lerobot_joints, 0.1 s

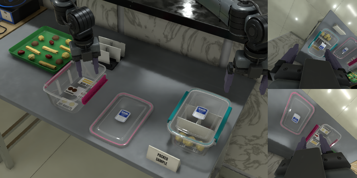R joints -8 3 -30 99 -18 -90 27, 313 -47 1016, -1 1 -100, 36 -93 -2, 47. L joints 10 5 27 90 1 -101 -28, 446 458 1100, 0 0 -100, 0 -100 0, 94. Torso joints 754. Base. Camera 1199 186 1778, -73 -6 -69, -8 100 1
{"right_j1.pos": -8.2, "right_j2.pos": 3.4, "right_j3.pos": -29.8, "right_j4.pos": 98.6, "right_j5.pos": -18.4, "right_j6.pos": -90.1, "right_j7.pos": 27.2, "right_grip.pos": 50, "left_j1.pos": 10.0, "left_j2.pos": 5.3, "left_j3.pos": 26.7, "left_j4.pos": 89.7, "left_j5.pos": 1.3, "left_j6.pos": -101.1, "left_j7.pos": -28.4, "left_grip.pos": 100, "t1.pos": 753.5, "forward.pos": 0.0, "left.pos": 0.0, "turn_left.pos": 0.0}

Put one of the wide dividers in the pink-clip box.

{"right_j1.pos": -13.8, "right_j2.pos": 8.3, "right_j3.pos": -33.8, "right_j4.pos": 103.3, "right_j5.pos": -20.6, "right_j6.pos": -87.6, "right_j7.pos": 25.6, "right_grip.pos": 46, "left_j1.pos": 9.9, "left_j2.pos": 5.3, "left_j3.pos": 26.6, "left_j4.pos": 89.8, "left_j5.pos": 1.3, "left_j6.pos": -101.1, "left_j7.pos": -28.4, "left_grip.pos": 100, "t1.pos": 753.5, "forward.pos": -0.1, "left.pos": 0.1, "turn_left.pos": 0.0}
